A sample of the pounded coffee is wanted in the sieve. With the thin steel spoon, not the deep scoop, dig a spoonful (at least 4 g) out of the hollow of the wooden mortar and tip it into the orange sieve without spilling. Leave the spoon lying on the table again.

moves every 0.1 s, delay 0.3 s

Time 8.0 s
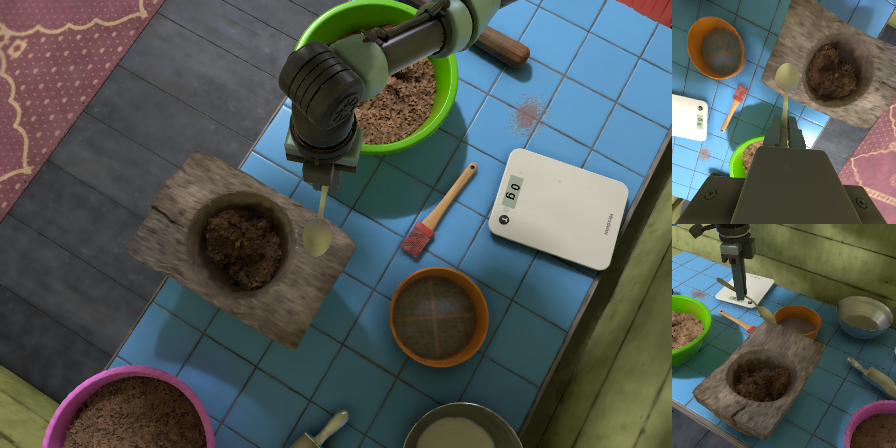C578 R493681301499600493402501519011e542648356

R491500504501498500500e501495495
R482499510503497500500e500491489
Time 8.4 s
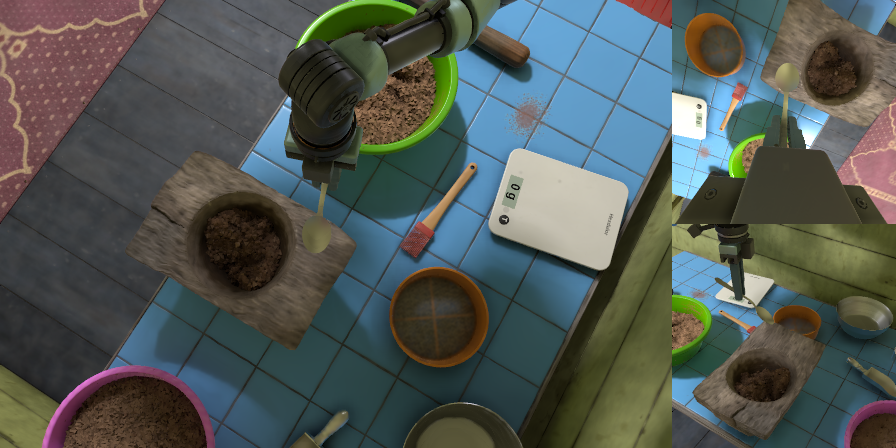C578 R493682302499600493402500519011e541648357

R460499522507494499500e481499474
R459502522507494499500e479498474
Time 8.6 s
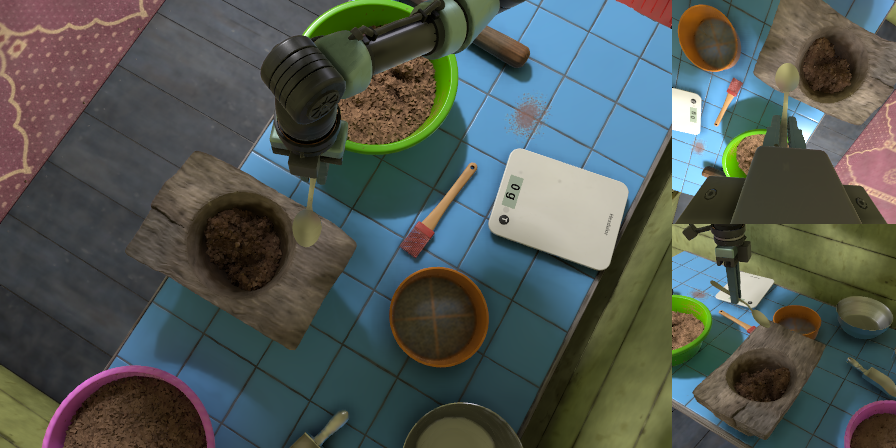C578 R488681305499600496401500516011e542646354

R460511519507494500500e476504480
R464520514507494500500
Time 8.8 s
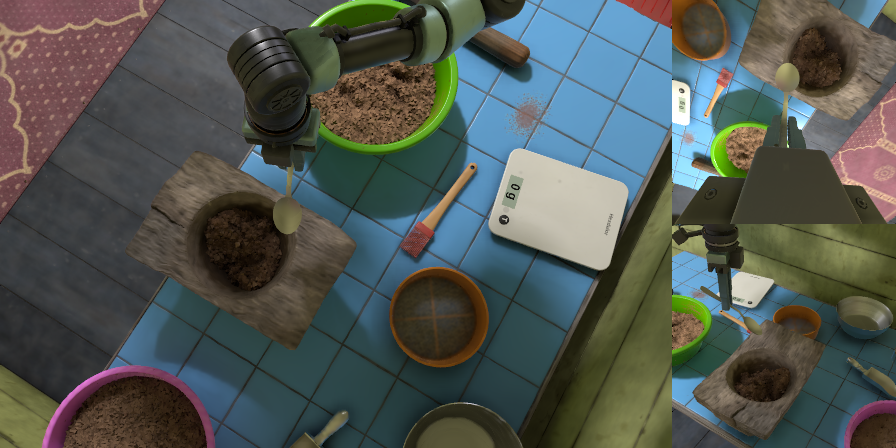C578 R480681309500600500401500512011e539646350

R474529505506496500500
R486534496505498501500
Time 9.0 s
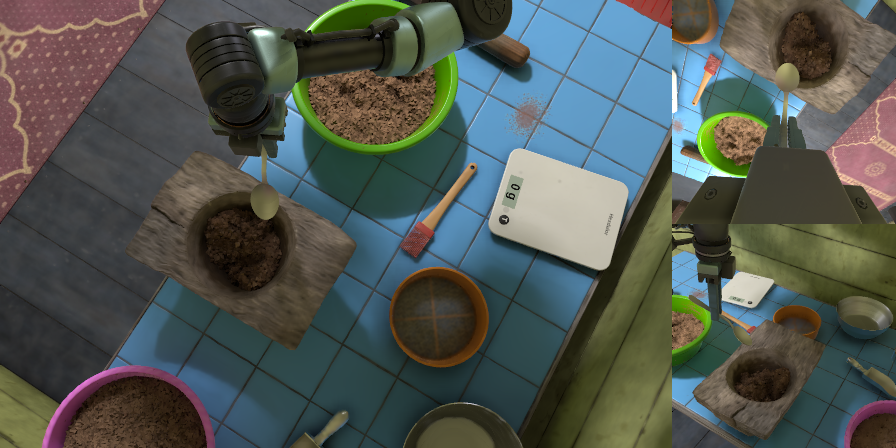C578 R471682314501600505400500507011e534645343

R494532490504499501500
R498527488503500500500
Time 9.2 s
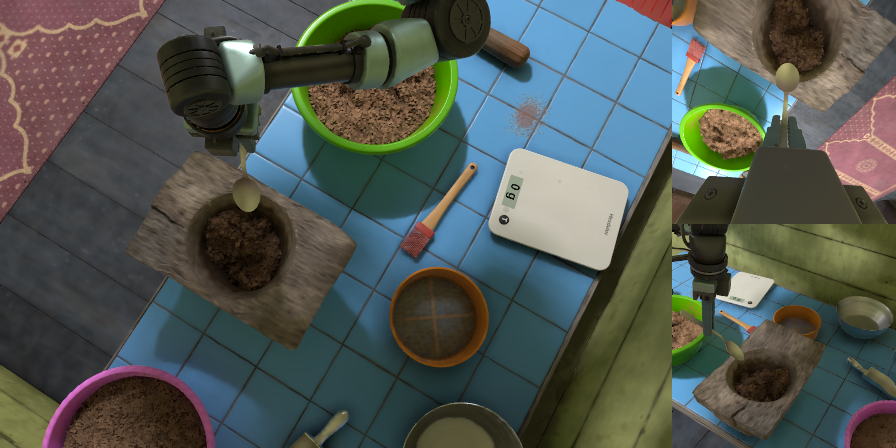C578 R463687316501599511400500503011e528647340

R500523487
R500521488500500500500
